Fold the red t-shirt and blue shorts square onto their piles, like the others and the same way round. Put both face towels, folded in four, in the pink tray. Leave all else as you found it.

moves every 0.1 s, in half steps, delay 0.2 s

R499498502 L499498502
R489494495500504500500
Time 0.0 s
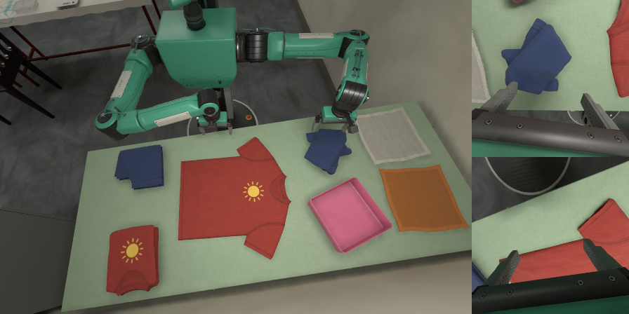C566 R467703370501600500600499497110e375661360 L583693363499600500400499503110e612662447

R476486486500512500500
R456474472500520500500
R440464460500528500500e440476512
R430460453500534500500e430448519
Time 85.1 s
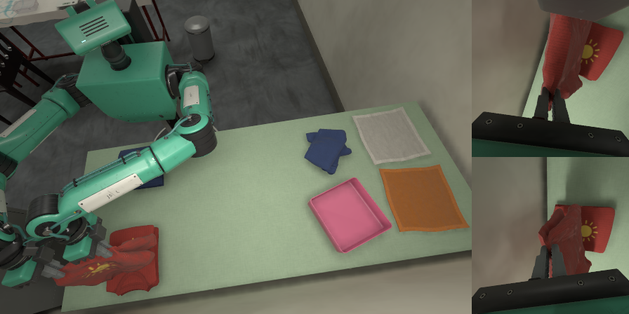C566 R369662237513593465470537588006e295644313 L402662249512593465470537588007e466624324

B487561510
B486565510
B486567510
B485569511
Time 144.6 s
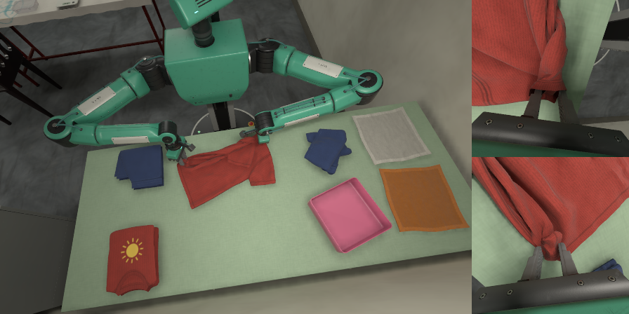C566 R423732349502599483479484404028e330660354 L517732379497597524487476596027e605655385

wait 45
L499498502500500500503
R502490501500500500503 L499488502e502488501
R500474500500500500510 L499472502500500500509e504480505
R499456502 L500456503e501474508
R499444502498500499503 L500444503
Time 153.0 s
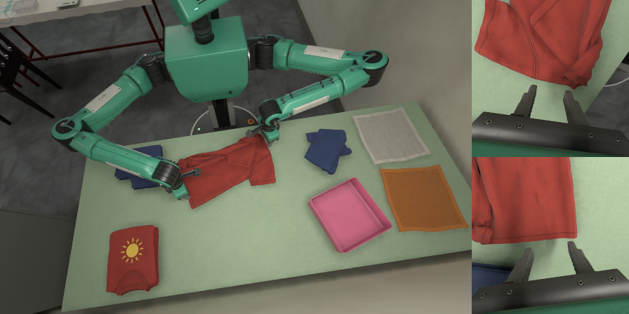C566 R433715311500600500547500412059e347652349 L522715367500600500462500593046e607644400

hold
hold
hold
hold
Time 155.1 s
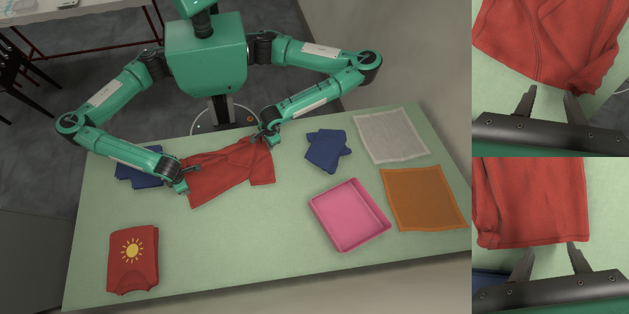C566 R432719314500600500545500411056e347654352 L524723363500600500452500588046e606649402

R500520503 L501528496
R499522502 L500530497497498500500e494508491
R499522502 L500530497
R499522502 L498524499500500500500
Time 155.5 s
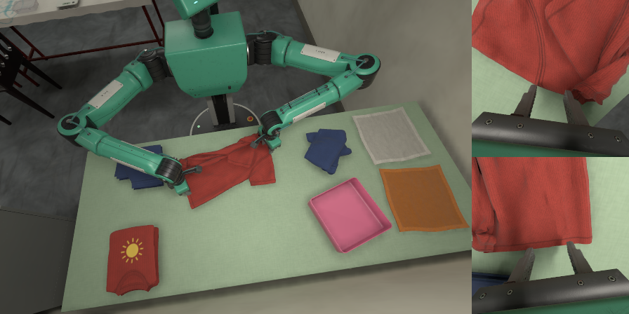C566 R432723314500600500545500411056e347656352 L524729361500600501449500586046e605652400

R500520503 L499516502
R499518502 L499506504
R499514502 L495502511
R499512502 L493500517
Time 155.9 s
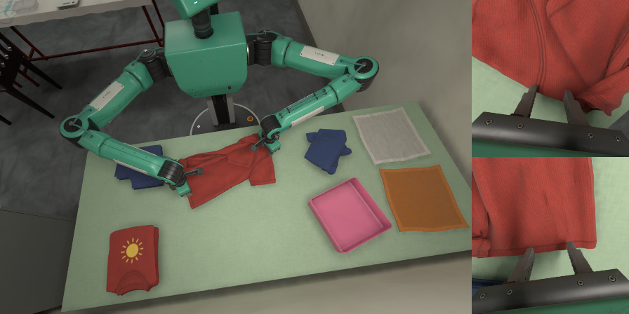C566 R432728314500600500545500411056e347658352 L524734361500600500448500586046e604653399

R500512503 L490500522
R500512503 L488500528
R500512500 L486498534
R500510500 L485498536
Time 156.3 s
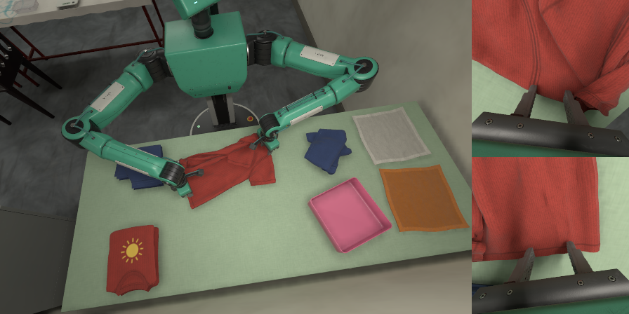C566 R432731314500600500545500411056e348660351 L523735364500600500448500586046e605654399

R499506502 L487498532
R499502502 L490498525
R499500502 L495498514
hold
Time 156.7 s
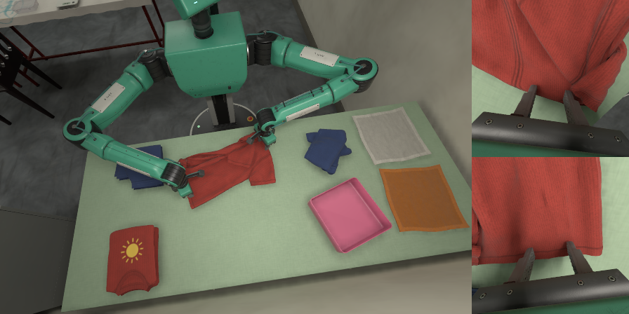C566 R432734314500600500545500411056e348661351 L520735370500600500448500586046e604654398

L499500502
hold
hold
L499498502
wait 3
R500500503 L499500502
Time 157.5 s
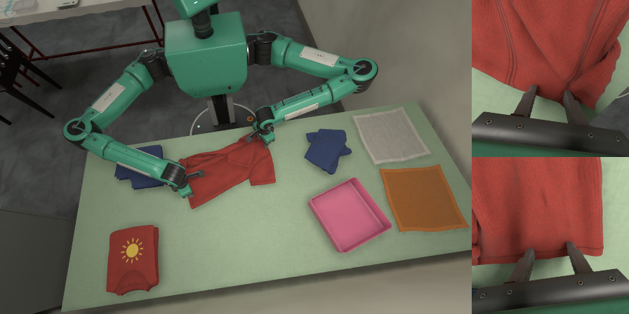C566 R432734314500600500545500411056e348661351 L520735372500600500448500586046e604654398

R500504503 L499502502
R499506502 L499504502
R499504502 L500504503
R499504502 L500504503
R499504502 L500504503
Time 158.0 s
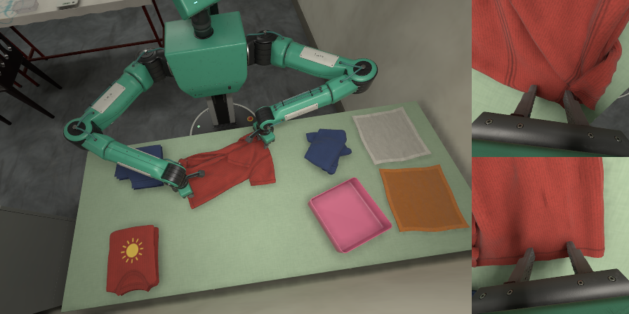C566 R432735314500600500545500411056e348662351 L519735372500600500448500586046e604655398

R499504502 L499504502
R499506502500502500490 L499504502500500500490
R499506502500502500490
R499506502500500500490
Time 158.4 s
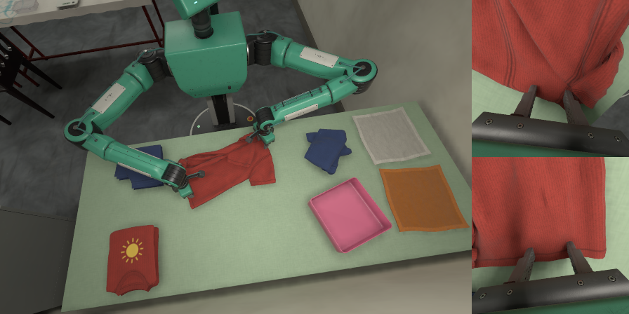C566 R432736314500600500545500411056e348662351 L519736372500600500448500586045e604655398

L499502502
R499506502500500500490 L499502502500500500490
L500502500
R499504502500500500497 L500502500
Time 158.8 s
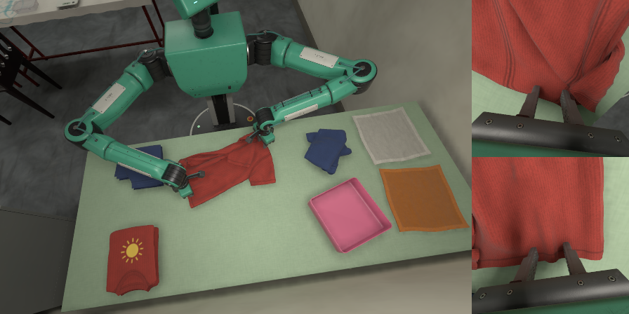C566 R432736314500600500544500410035e348663351 L519737372500600500448500586027e604655398

hold
R499504502500500500490 L500504500498500499490
L500504500498500499490
R499506502500500500490 L499502502500500500491
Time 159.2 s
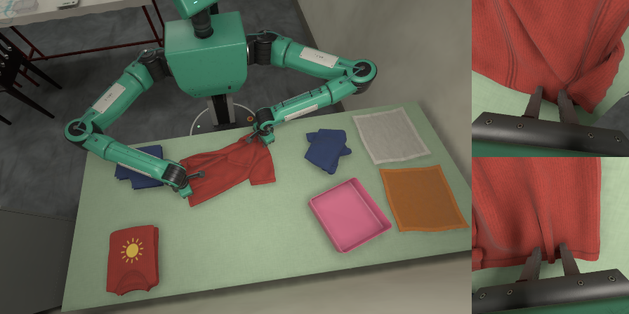C566 R432736314500600500544500410023e348663351 L519737372500600500448500586018e604656398

hold
R499504502502500501497 L500504500
hold
R499504502500500500494 L502504501500500500495
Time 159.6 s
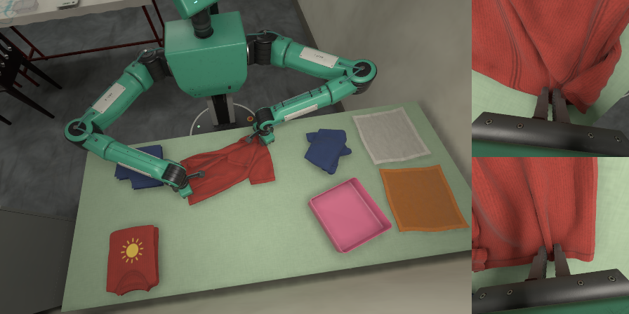C566 R432736314500600500544500410011e348663351 L519737372500600500448500586008e604656398

R499504502500500500494
R499506502
L500502500
R499504502
R499504502500500500490 L500504500
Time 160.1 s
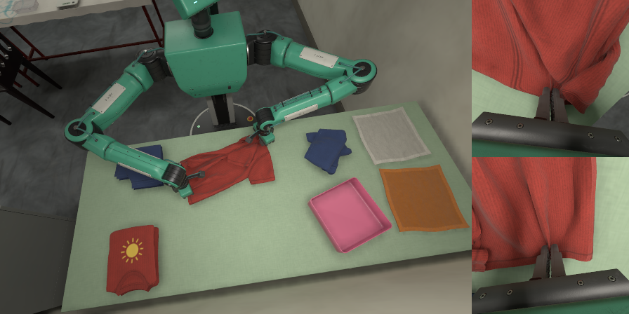C566 R432736314500600500544500410004e348663351 L519737372500600500448500586003e604656398

hold
hold
R499506502
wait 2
R500492500 L502490497
R498476499 L505474493
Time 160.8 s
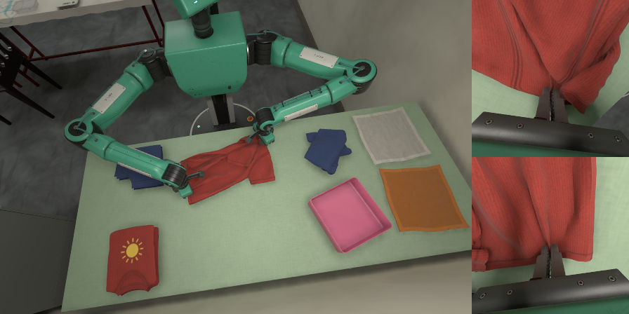C566 R432736314500600500544500410004e348663351 L519737372500600500448500586003e604656398

R497456493 L506454487498502499500
R499440492 L507438483498504499500
R497434490 L508432479500504500500
R497436490499502502500 L509434477500504500500
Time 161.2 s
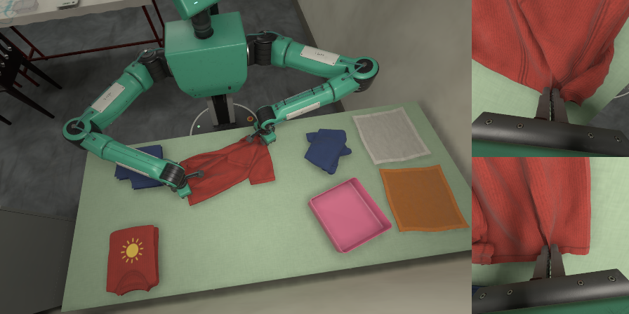C566 R432730313500600500544500410004e348661351 L520730370500600500449500586003e605654399

R498436486 L510436475498504499500e499466509
R499438487500502500500 L508438474498506499500
R499440487498504499500 L508438471498506499500
R498442486496506499500 L506440470497506498500
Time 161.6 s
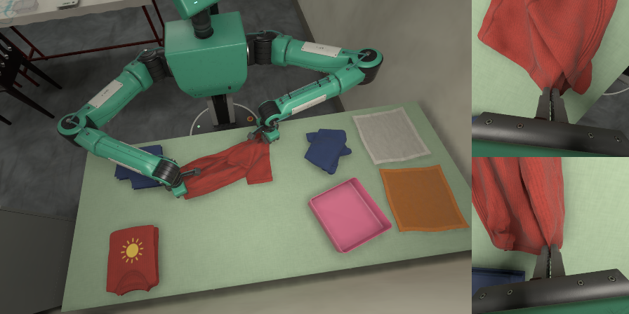C566 R431717310500600500543500410004e348655352 L522717365500600499452501588003e605647402

R498442486496506499500e506468502 L509440467496506499500
R498440486496504499500 L508440464496508499500
R498438486496504499500 L511440464496508499500
R499440484496506499500 L509442462497508498500e489474495
